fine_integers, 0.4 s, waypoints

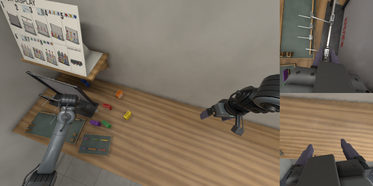R 391 -349 306, 0 0 -100, 0 -100 0, 94. L 456 474 141, 17 45 -88, 97 -24 6, 26. Head 4 62. Camera 224 4 826, 47 3 -88, 7 -100 0
39107,-34857,30622,31413,-11,1,9400,45606,47355,14144,-22091,-17524,-6208,2595,678,10805

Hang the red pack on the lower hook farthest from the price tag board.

39119,-34883,30632,31413,-31,1,9400,45582,47192,16803,-22076,-17622,-6230,2595,670,10805
